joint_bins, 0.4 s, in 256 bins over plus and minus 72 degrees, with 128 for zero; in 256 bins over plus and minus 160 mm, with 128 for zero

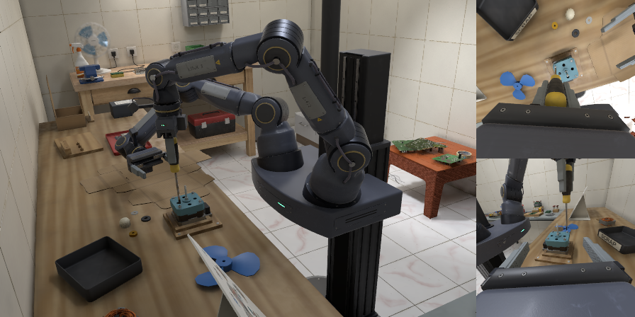R joints 46 62 33 73 22 93 55, 469 -207 131, -26 96 -7, 97 26 0, 110. L joints -27 40 14 77 -25 78 20, 468 -27 237, 0 0 -100, -44 -90 0, 29. Torso joints 499. Base. Camera 727 977 640, -38 -84 -38, -90 43 -5

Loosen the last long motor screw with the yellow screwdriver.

128 128 128 128 128 128 128 255 140 131 148 128 116 132 47 0 129 128 128 128
